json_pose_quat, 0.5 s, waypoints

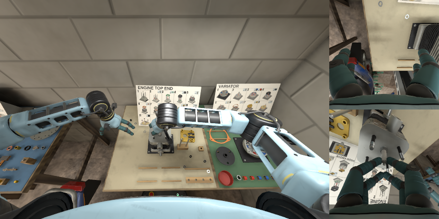R 403 31 1026, 31 18 -94, -43 90 3, 7, tips 18 -11 130, 19 12 130, -19 4 128, -19 -7 128. L 398 245 1004, -1 0 -100, 0 -100 0, 112, tips 19 77 124, 19 -77 124, -19 -77 124, -19 77 125. Base. Head 0 52. Camera 129 1 1527, 62 0 -79, 0 -100 0
{"right": {"position": [0.403, 0.031, 1.026], "rotation": [0.171, -0.215, 0.960, 0.054], "gripper": 0.007, "thumb": [0.018, -0.011, 0.130], "index": [0.019, 0.012, 0.130], "middle": [-0.019, 0.004, 0.128], "ring": [-0.019, -0.007, 0.128]}, "left": {"position": [0.398, 0.245, 1.004], "rotation": [0.001, -1.000, 0.002, 0.004], "gripper": 0.112, "thumb": [0.019, 0.077, 0.124], "index": [0.019, -0.077, 0.124], "middle": [-0.019, -0.077, 0.124], "ring": [-0.019, 0.077, 0.125]}, "base": [0.000, 0.000, 0.000], "head": [-0.001, 0.901]}

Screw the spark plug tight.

{"right": {"position": [0.400, 0.037, 1.027], "rotation": [0.161, -0.385, 0.905, 0.086], "gripper": 0.014, "thumb": [0.018, -0.015, 0.131], "index": [0.019, 0.016, 0.131], "middle": [-0.019, 0.007, 0.128], "ring": [-0.019, -0.010, 0.128]}, "left": {"position": [0.398, 0.246, 1.004], "thumb": [0.019, 0.078, 0.124], "ring": [-0.019, 0.077, 0.124]}}
